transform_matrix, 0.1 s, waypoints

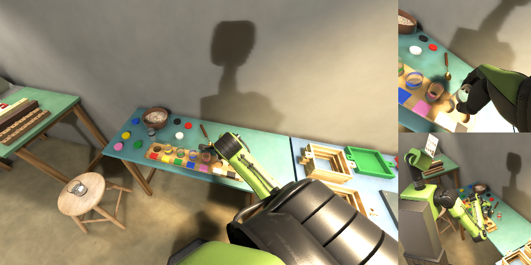R 400 -317 125, 0 0 -100, 72 -70 1, 33, tips 15 21 124, 23 69 125, 6 68 125, -10 42 56. Base. Head -30 49. Camera 117 -39 702, 57 -33 -75, -50 -87 0
matrix: 0.699 0.715 0.004 0.400 0.715 -0.699 -0.003 -0.317 0.000 0.005 -1.000 0.125; gripper: 0.033; thumb: 0.015 0.021 0.124; index: 0.023 0.069 0.125; middle: 0.006 0.068 0.125; ring: -0.010 0.042 0.056
base: 0.000 0.000 0.000
head: -0.525 0.855

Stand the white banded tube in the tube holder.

matrix: 0.679 0.735 0.001 0.400 0.735 -0.679 0.000 -0.316 0.001 0.001 -1.000 0.109; gripper: 0.018; thumb: 0.017 0.040 0.120; index: 0.023 0.058 0.123; middle: 0.006 0.060 0.122
head: -0.512 0.857
